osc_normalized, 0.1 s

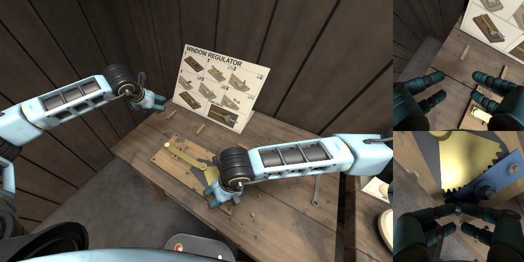R 289 -47 842, 0 0 -100, 50 -87 0, 7, tips 19 -11 108, 19 11 109, -19 11 109, -19 -12 109. L 561 267 946, 49 -4 -87, 6 -99 8, 40, tips 19 28 112, 19 -28 112, -19 -28 112, -19 28 112. Base. Camera 128 14 1369, 62 10 -77, 17 -99 0

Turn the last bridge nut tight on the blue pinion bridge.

[-0.002, 0.023, -0.001, 0.000, -0.002, -0.347, 0.89, 0.000, 0.000, 0.000, 0.000, 0.000, 0.000, 0.000, 0.000, 0.000, 0.000, 0.000, 0.000, 0.000, 0.000, 0.000, 0.000, 0.000, 0.000, 0.28, 0.000, 0.000, 0.000, 0.000, 0.000, 0.000, 0.000, 0.000, 0.000, 0.000, 0.000, 0.000, 0.000, 0.000, 0.000]
